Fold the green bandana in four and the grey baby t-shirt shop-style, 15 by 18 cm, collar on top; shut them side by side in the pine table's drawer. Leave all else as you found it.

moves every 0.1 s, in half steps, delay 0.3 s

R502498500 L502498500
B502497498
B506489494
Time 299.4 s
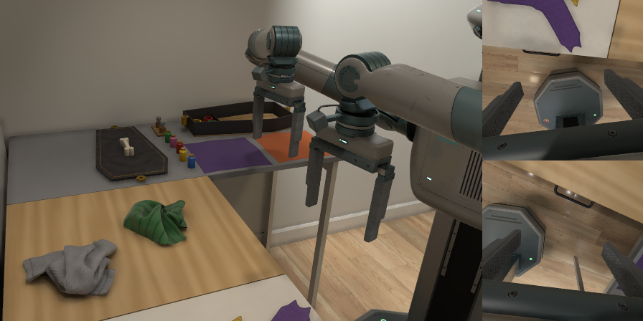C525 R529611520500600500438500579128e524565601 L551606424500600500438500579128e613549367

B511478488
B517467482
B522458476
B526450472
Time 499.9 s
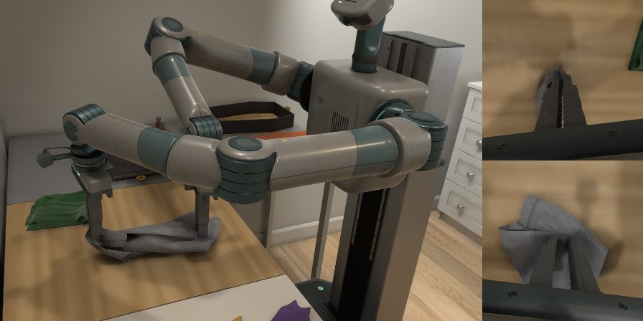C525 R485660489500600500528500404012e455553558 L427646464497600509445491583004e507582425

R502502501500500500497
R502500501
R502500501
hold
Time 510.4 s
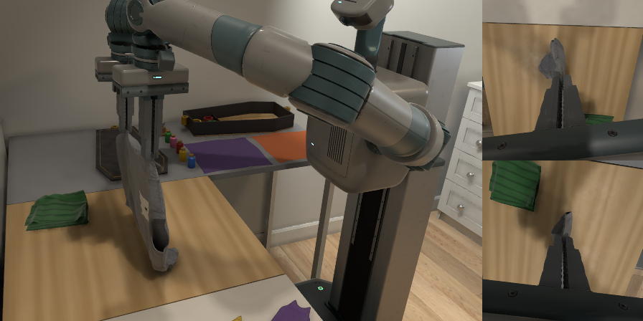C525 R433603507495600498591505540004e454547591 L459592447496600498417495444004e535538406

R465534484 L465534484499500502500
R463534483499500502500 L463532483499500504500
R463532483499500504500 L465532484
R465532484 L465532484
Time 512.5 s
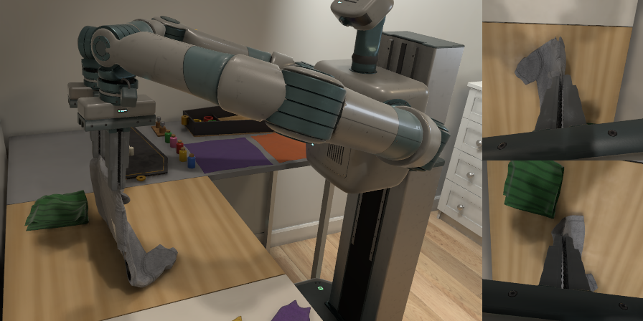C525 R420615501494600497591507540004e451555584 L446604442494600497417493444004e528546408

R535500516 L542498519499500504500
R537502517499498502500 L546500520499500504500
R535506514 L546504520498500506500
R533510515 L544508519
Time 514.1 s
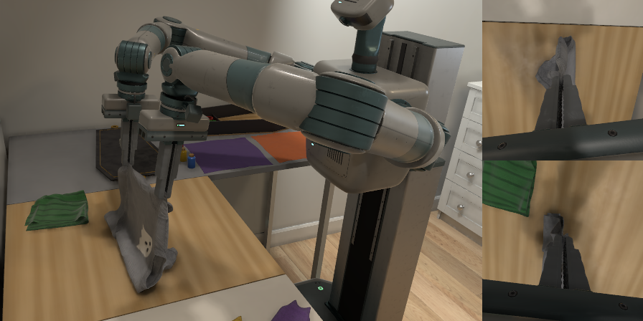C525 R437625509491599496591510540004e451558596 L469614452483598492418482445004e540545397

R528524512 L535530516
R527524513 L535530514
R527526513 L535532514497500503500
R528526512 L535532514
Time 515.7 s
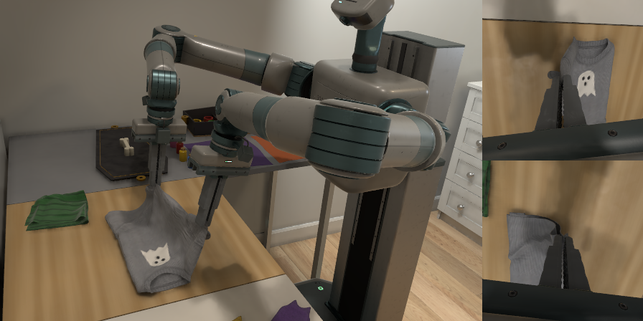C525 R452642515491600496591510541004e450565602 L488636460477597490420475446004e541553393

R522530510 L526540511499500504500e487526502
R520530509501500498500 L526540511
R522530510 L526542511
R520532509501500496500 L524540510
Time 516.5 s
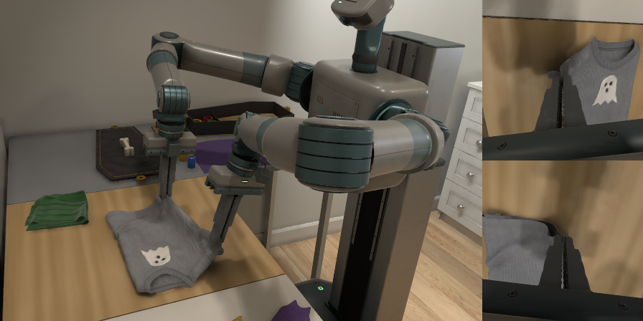C525 R458652518492600497591509540004e449571603 L496649464474596488421472446004e537560394

R515528507502500494500 L513538504499498504500
R511522504502500494500 L511530504
R508514503 L508518503
L504508501499500502500
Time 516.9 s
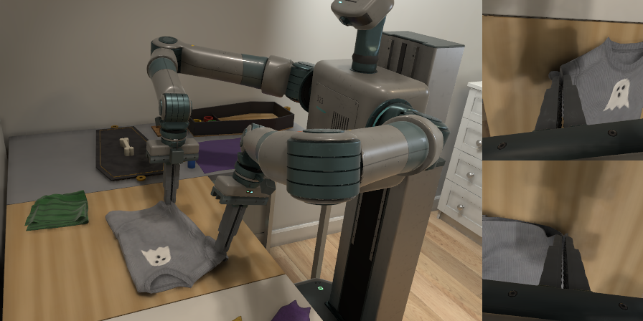C525 R461657519495600497591506541004e449574603 L498656465473595488421470446004e534566395

hold
hold
hold
hold
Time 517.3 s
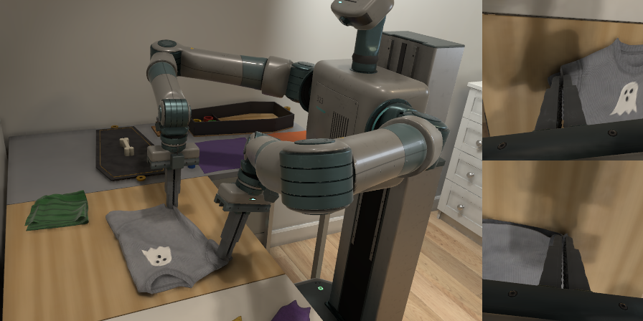C525 R462660519497600498591503540004e449576602 L499659465472595487422469446004e533568395

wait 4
R502498501500500500526 L500500500500500500524
hold
hold
L502498501
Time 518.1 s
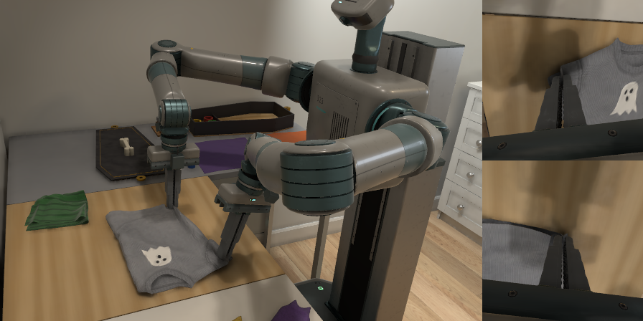C525 R462660519497600498591503540004e449576602 L499659465472595487422469446007e533569395

hold
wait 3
R502494501502500501512 L506490502501500498514
R504488501 L511482504e504480499
R504478501 L513466504501500496500
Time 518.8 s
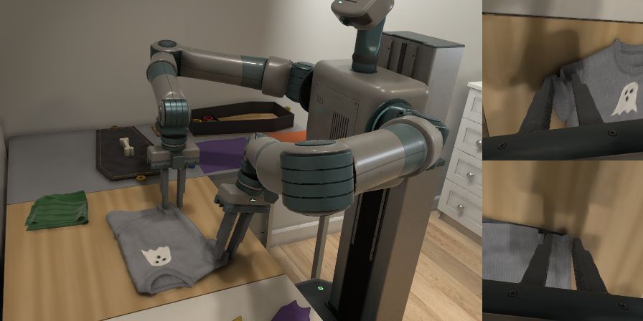C525 R462659519497600498591503540030e449576602 L499659465472595487422469446028e533569395

R506470502e502478501 L513454504502502494500
R504466501 L506446502503504491500
R502464501 L499446496504506487500
R501464498 L487450489504508487500
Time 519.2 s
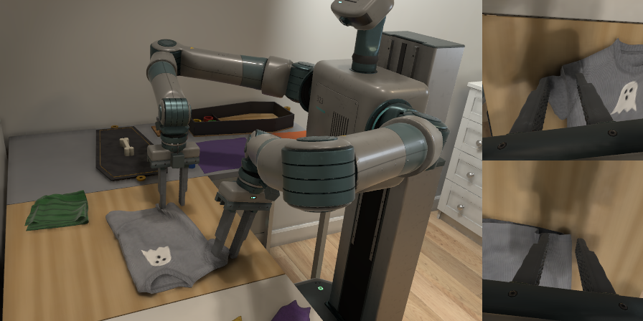C525 R462658520497600499591503541042e449574602 L500656466473595488421471446042e534564395

R499464497500498500500 L477456482505510485500
R494462494 L468468476506510483500
R490462492501498498500 L463480473506510481500
R485470489501498498500 L461490472508510482500
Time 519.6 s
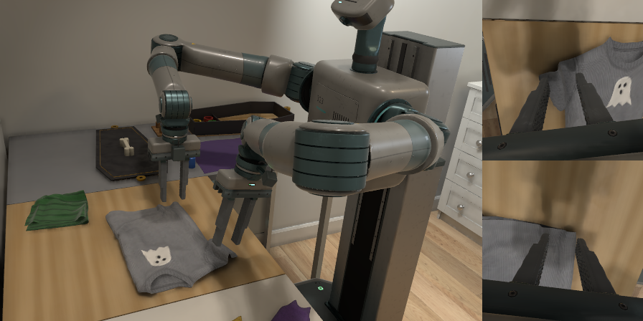C525 R462652520497600499591503540042e449570602 L500648465479597490418477448042e538559393

R483482488501496496500 L459498471508510482500e504510495
R480492485 L459504471508508482500
R478498484503496499500 L458508473506508483500
R480500485503498499500 L463512477505506485500
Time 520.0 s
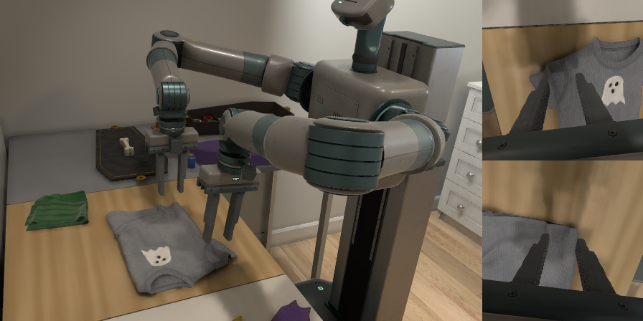C525 R461647518498600499591502542042e449568602 L494645461489599495413488452042e541559391

R483502488 L472510482504504489500
L483508488
R495500496 L494502494501502498500
hold
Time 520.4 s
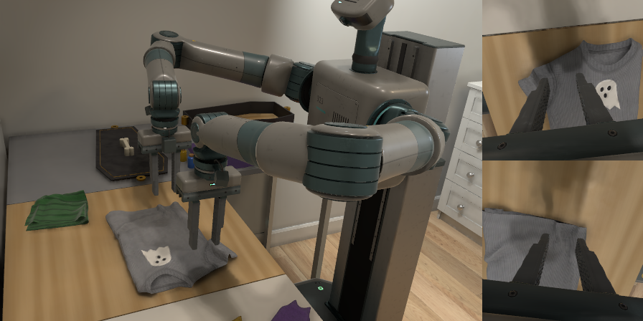C525 R457647515499600501590500543042e449568599 L486647456499600500410499456042e539561392

hold
hold
R502506501 L502506501
R501516503 L503516499
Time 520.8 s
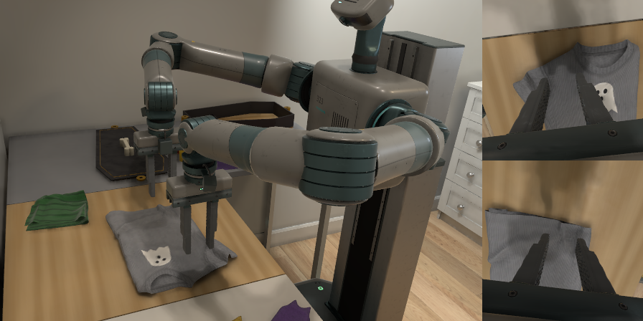C525 R456647515499600501590500543042e449569598 L485647455500600500410500457042e539562392

R503530503498500499500 L505530497
R503542503 L507542498
R503550503e496528499 L508550496
R502552501e496526499 L506550496
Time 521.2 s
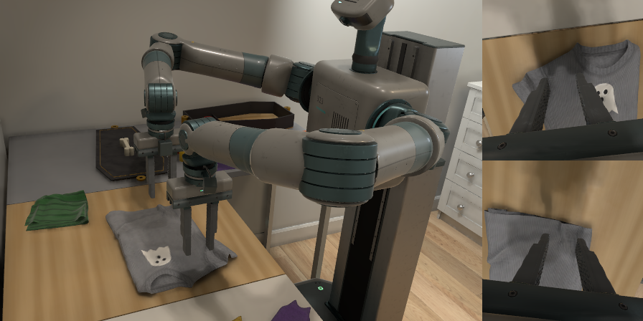C525 R456649515499600500590500543042e449570598 L486649455500600500410500457042e539563391

R502544501 L506544496
R502534501 L505536497
R504520501
hold
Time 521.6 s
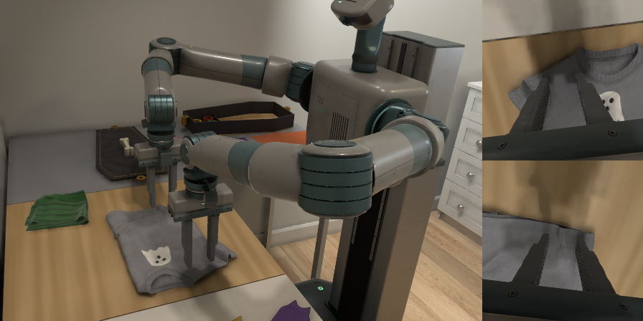C525 R456658515500600500590500543042e448574598 L486658454500600500410500457042e538568391

R502502501 L502502501
hold
hold
hold
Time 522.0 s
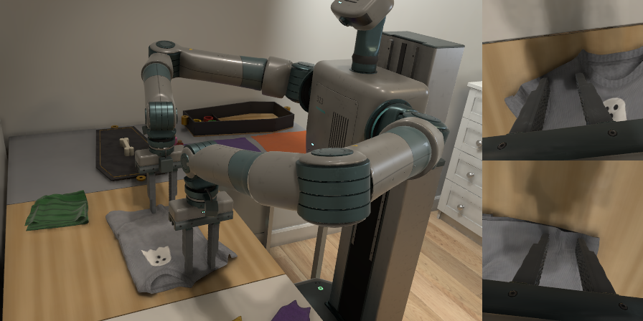C525 R456660515500600500590500543042e448576598 L487660454500600500410500457042e538570390

hold
R502500501 L502500501
R502502501 L502502501
R502506501 L502506501
R502506501 L502506501
R502506501 L502506501
R502506501 L502506501
R502506501 L502506501
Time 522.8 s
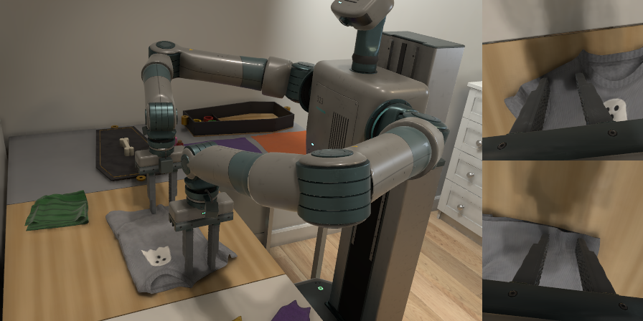C525 R456661515500600500590500543042e448576598 L487661454500600500410500457042e538571390

R502506501 L502506501
R502506501501498498500
L502506501
hold
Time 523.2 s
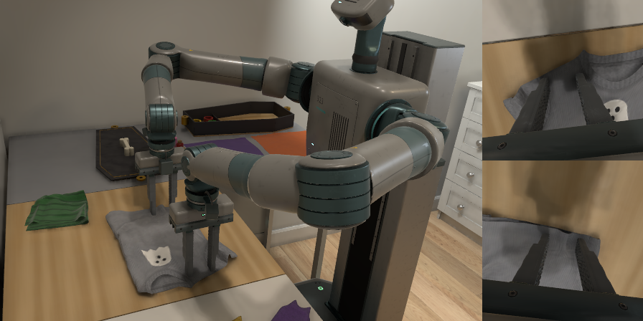C525 R456661515499600500590501543042e448577598 L487662454500600500410500457042e538571390

hold
hold
R502506501500500500497 L502506501500500500497
R502504501
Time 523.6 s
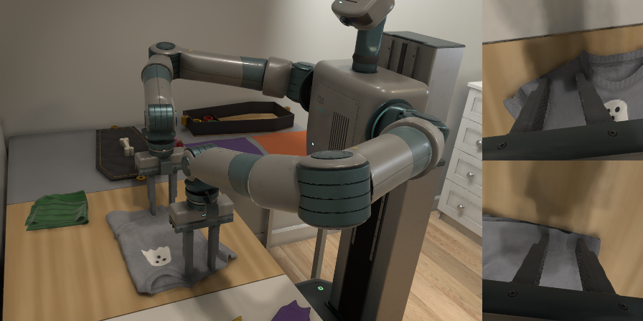C525 R456661515500600500590500544042e448577598 L487662454500600500410500457042e538571390

R502504501500500500497 L502504501
L502504501500500500497
R502504501500500500497
L502504501500500500497
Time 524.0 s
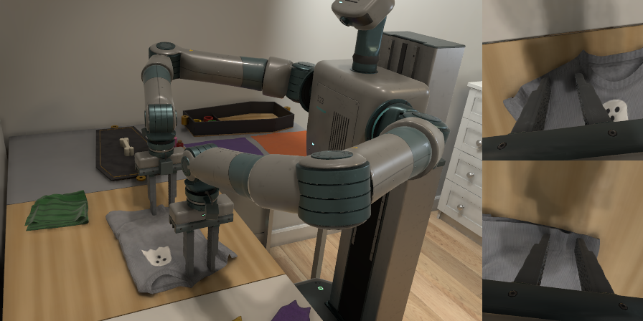C525 R456661515500600500590500544037e448577598 L487662454500600500410500457039e538571390

R501504503500500500497
L502504501500500500497
R499504502500500500497
L502504501500500500497
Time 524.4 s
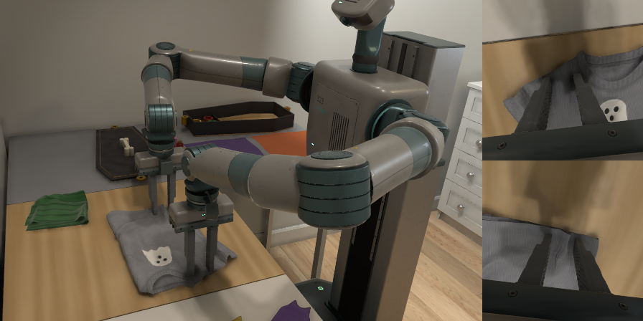C525 R456661515500600500590500544032e448577598 L487662454500600500410500457032e538571390

R502504501500500500497
R502504501 L502504501500500500497
R502504501500500500497
L502506501500500500497
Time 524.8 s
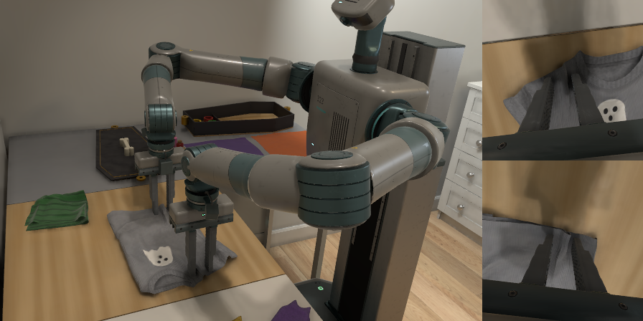C525 R456661515500600500590500544027e448577598 L487662454500600500410500457029e538571390

R502504501500500500497
L502504501500500500497
R502504501500500500497
L503504499500500500497
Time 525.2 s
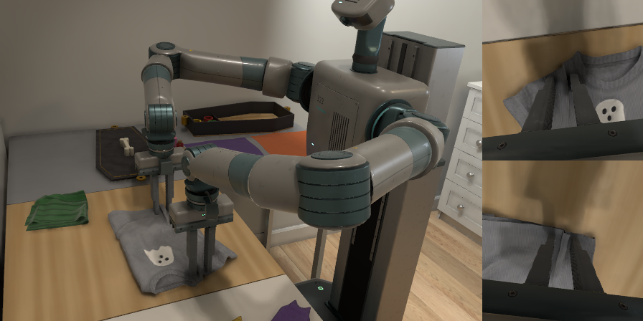C525 R456661515500600500590500544022e448577598 L487662454500600500410500457022e538571390

R501504503500500500497
L503504499500500500497
R501504503500500500497
L502506501500500500497
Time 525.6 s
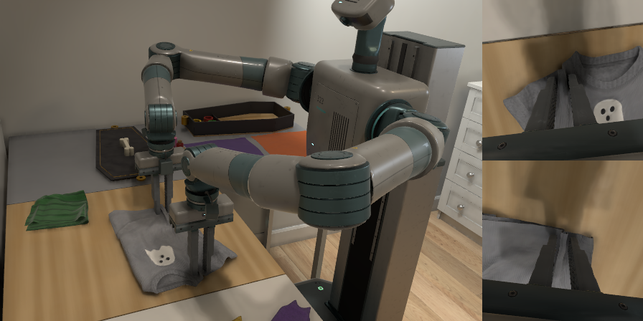C525 R456661515500600500590500544017e448577598 L487662454500600500410500457019e538571390

R502504501500500500497
L502504501500500500497
R500506500500500500497
L502504501500500500497
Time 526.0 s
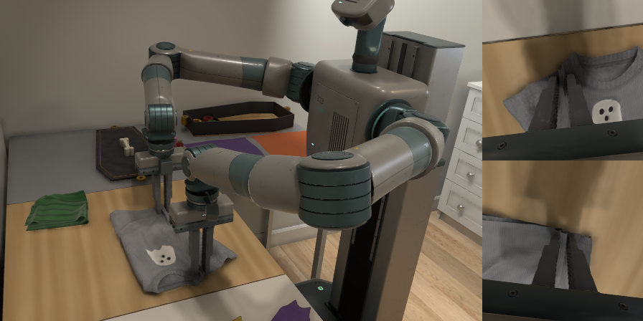C525 R456661515500600500590500544012e448577598 L487662454500600500410500457012e538571390

R502504501500500500497
L502506501498500499497
hold
hold
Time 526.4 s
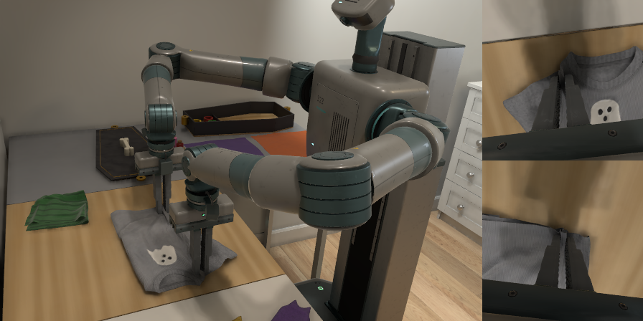C525 R456661515500600500590500544005e448577598 L487662454500600500410500457005e538571390

R501504503500500500497 L501504498
L501504498500500500497
hold
hold
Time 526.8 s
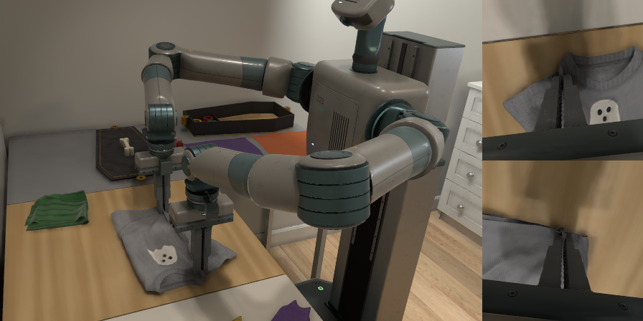C525 R456661515500600500590500544004e448577598 L487662454500600500410500457004e538571391

L502504501500500500507
R500506500500500500507
L502506501
R502504501
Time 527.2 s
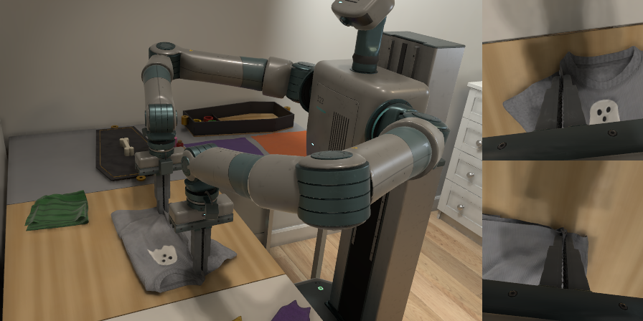C525 R456661515500600500590500544004e448577598 L487662454500600500410500457004e538571390

hold
L503504499
hold
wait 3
R497498501500500500490 L500498500500500500490
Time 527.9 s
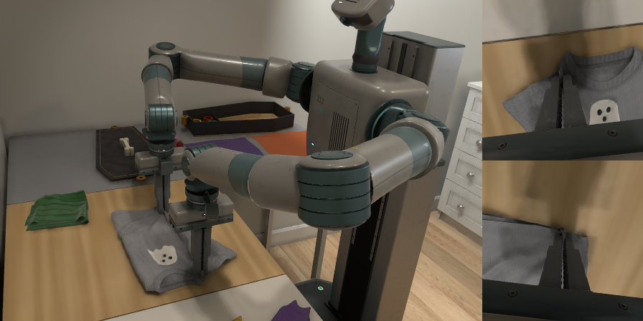C525 R456661515500600500590500544004e448577598 L487662454500600500410500457004e538571390

R496490499 L497490497
R491478497 L491478495500498500500
R487466496 L487466494
R483458494 L485458493
R483456494 L484456492
R482458492 L482456492
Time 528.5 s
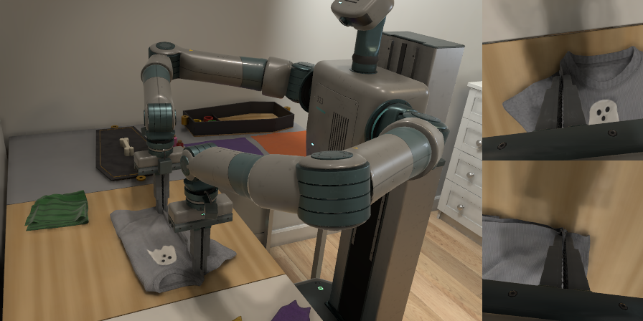C525 R455659515500600500590500544004e448576598 L485659453500600500410500456004e539570390

R480458489 L480458491
R479458489 L478458490
R478458490499500502500 L478458490497500501500
R478458490 L476458490
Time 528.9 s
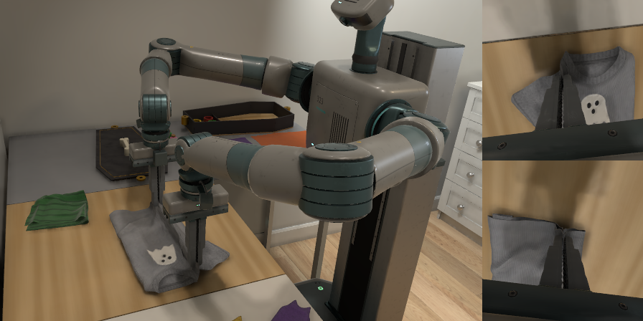C525 R452653514500600500590500544004e448572598 L483653452500600500410500456004e539567391

R476460490499500504500 L476460490499500504500
R474460489 L476460490499500504500e497478508
R474460489499500504500 L474460489499500504500
R474462489499500504500 L474462489499500504500
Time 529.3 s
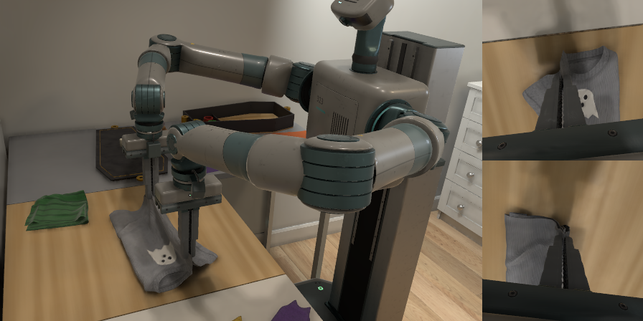C525 R448646512499600499590501544004e449569597 L478646450499600499410499456004e538564392

R472462488499500504500 L472462488499500504500
R470464488499500504500e502480488 L470464488499500504500
R469464485498500506500 L469464485496500505500
R469466485 L469466485
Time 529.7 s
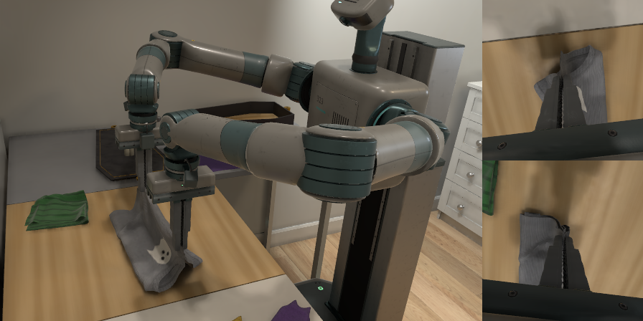C525 R444641510498600499590502544004e449566595 L475641449498600499410497456004e538560393

R467470485498500506500 L467468485496500505500
R465470486496500507500 L465470484498500506500
R463472483496500507500 L465472484497500508500
R469476485496500507500 L469476485497500508500
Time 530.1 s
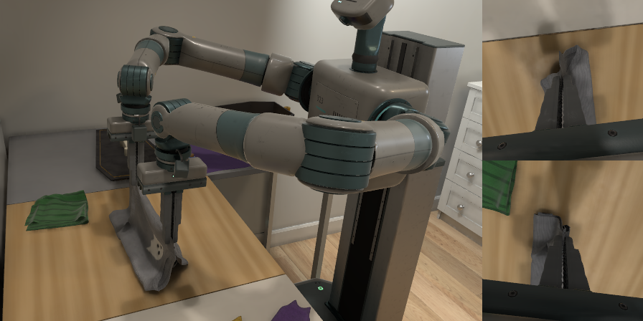C525 R438635507495600498590505544004e449563593 L469635446495600497410495456004e537558394

R475482487497500508500 L474482489497500508500
R485488493
L492494497
hold
